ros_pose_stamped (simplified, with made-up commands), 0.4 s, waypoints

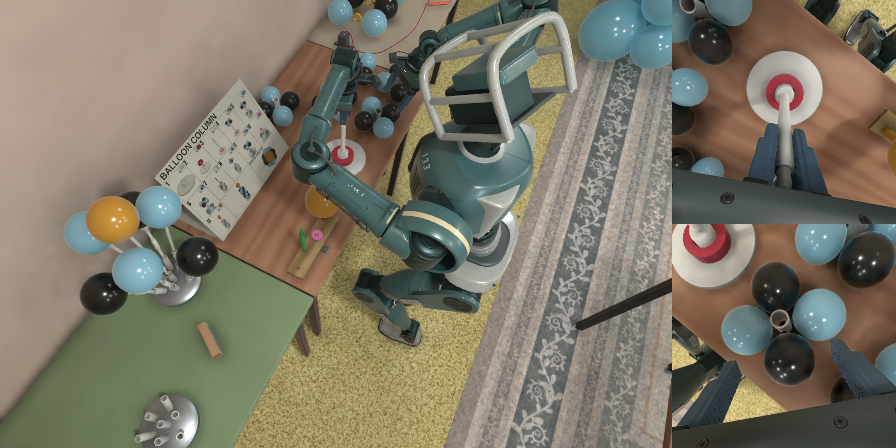R 339 -349 109, 28 34 -90, 76 -65 -1, 90. L 413 -119 203, 0 0 -100, -36 93 0, 14. Base. Camera 54 639 1144, 21 -41 -89, -89 -46 0
right_pose: {position: {x: 0.3388, y: -0.3492, z: 0.1089}, orientation: {x: -0.886, y: -0.404, z: -0.204, w: 0.096}}
right_gripper: {position: 0.0902}
left_pose: {position: {x: 0.4127, y: -0.1190, z: 0.2025}, orientation: {x: -0.182, y: 0.983, z: -0.002, w: 0.001}}
left_gripper: {position: 0.0143}
base: {forward: 0.0000, left: 0.0000, turn_left: 0.000}

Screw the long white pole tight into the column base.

right_pose: {position: {x: 0.3390, y: -0.3494, z: 0.1087}, orientation: {x: -0.886, y: -0.404, z: -0.204, w: 0.096}}
left_pose: {position: {x: 0.4132, y: -0.1197, z: 0.1994}, orientation: {x: 0.281, y: 0.960, z: -0.004, w: 0.001}}
left_gripper: {position: 0.0117}
base: {forward: -0.0001, left: 0.0000, turn_left: 0.000}
